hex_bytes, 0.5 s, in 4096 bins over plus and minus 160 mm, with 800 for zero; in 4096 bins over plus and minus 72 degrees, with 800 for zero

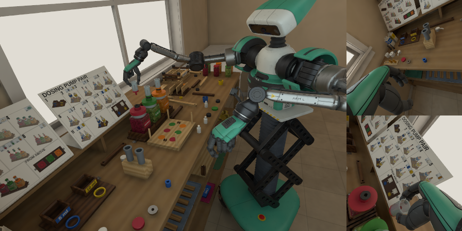R -268 386 1118, 1 100 1, -98 1 -21, 28, tips 15 23 124, 23 67 125, 6 66 125, -10 42 56, -22 42 51. L 122 464 557, 1 100 1, 96 -1 27, 38, tips 15 -20 125, 24 -73 125, 7 -73 126, -10 -40 66, -21 -39 60. Base. Camera 670, -5 48 87, 99 10 0

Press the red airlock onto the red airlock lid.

C208707ED7F97FE7BBDCB80080080080080080080080080080080080080080080080080080080080080099E800800800800800800800800800800800800800800800800800800
